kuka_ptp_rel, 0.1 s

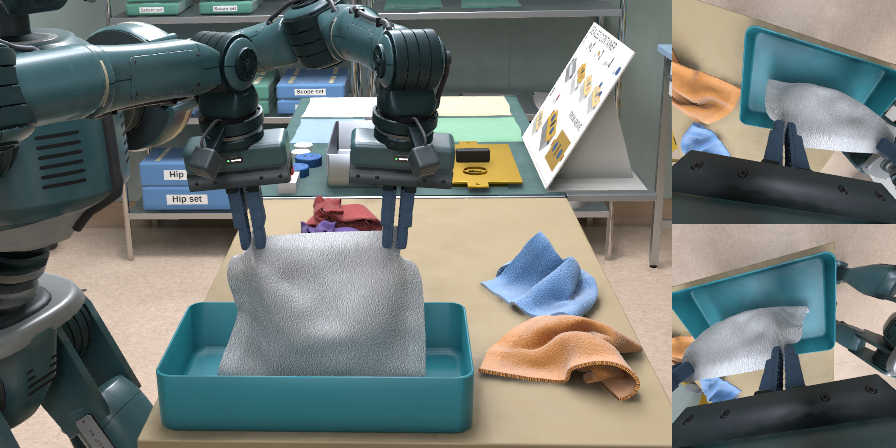R joints 114 31 -98 115 -69 75 -29, 371 -40 196, 3 18 -98, -93 -35 -9, 5. L joints 108 1 -104 54 113 -100 -17, 521 19 195, -13 13 -98, -93 -37 8, 5. Torso joints 370. Base. Camera 912 -1008 576, -39 86 -32, 91 40 -3

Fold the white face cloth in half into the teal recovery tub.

R: PTP_REL {A1 0.09, A2 0.74, A3 -0.41, A4 0.25, A5 -0.44, A6 0.31, A7 -0.12}
R: GRIP(6.8)
L: PTP_REL {A1 0.41, A2 -1.11, A3 -1.45, A4 -1.12, A5 1.44, A6 1.14, A7 -0.96}
L: GRIP(7.0)
SET_torso({t1 -1.7})
